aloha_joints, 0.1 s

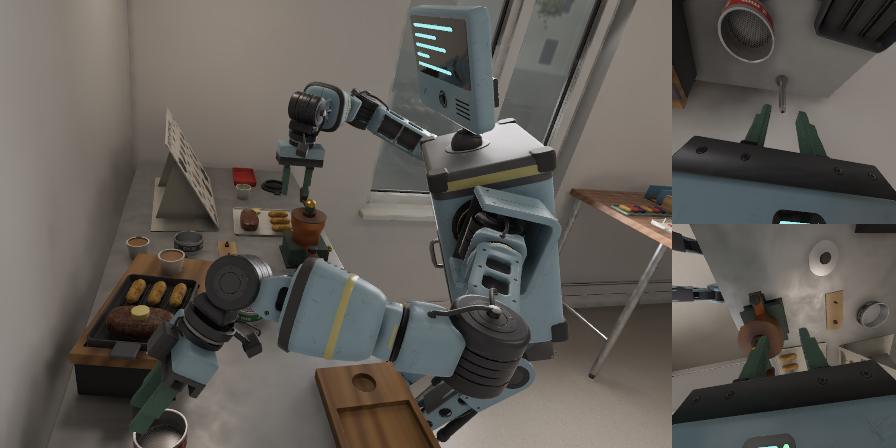R joints 133 11 -91 85 -73 93 140, 487 -2 226, 2 0 -100, 91 41 1, 42. L joints 116 81 -89 88 -118 69 37, 537 648 150, 44 39 -81, -47 87 16, 36. Torso joints 428. Base. Camera 316 1021 637, 5 -90 -43, -98 -13 16
[2.023, 1.417, -1.554, 1.541, -2.053, 1.212, 0.645, 0.32, 2.315, 0.200, -1.596, 1.490, -1.278, 1.631, 2.444, 0.38, 0.428, 0.000, 0.000, 0.000]

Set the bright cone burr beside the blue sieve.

[1.957, 1.394, -1.561, 1.441, -2.097, 1.077, 0.833, 0.32, 2.321, 0.201, -1.604, 1.490, -1.269, 1.623, 2.564, 0.38, 0.428, 0.000, 0.000, 0.001]
